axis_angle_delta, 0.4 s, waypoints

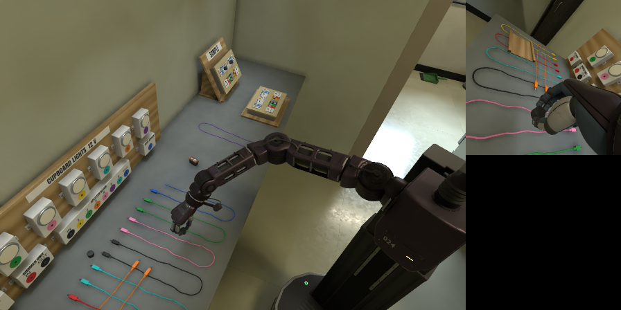R 508 -511 117, 0 0 -100, 100 -1 0, 15, tips 13 27 104, 20 55 105, 6 54 105, -9 35 47, -18 35 43. Base. Camera 796 -40 1026, -51 -50 -70, -76 64 10

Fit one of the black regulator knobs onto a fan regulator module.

position: 0.0 0.1 0.0; gripper: 0.1; thumb: 0.1 1.1 -0.3; index: -0.1 -0.6 -0.1; middle: 0.0 -0.5 -0.2; ring: 0.0 0.0 0.0; little: 0.0 0.0 0.0
base: 0.0 -1.4 -2.1
